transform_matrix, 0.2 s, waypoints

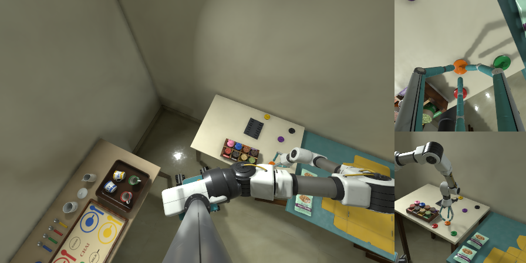R 53 -610 48, 0 0 -100, -97 25 0, 32, tips 0 -23 199, 19 11 199, -19 11 199. Base. Camera 29 -27 1142, 35 -8 -93, -25 -97 -1
matrix: -0.250 -0.968 0.002 0.053 -0.968 0.250 0.000 -0.610 -0.001 -0.002 -1.000 0.048; gripper: 0.032; thumb: 0.000 -0.023 0.199; index: 0.019 0.011 0.199; middle: -0.019 0.011 0.199
base: 0.000 0.000 0.000

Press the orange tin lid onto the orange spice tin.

matrix: -0.250 -0.968 0.002 0.053 -0.968 0.250 0.001 -0.610 -0.001 -0.002 -1.000 0.033; gripper: 0.024; thumb: 0.000 -0.019 0.199; index: 0.016 0.009 0.199; middle: -0.016 0.009 0.199
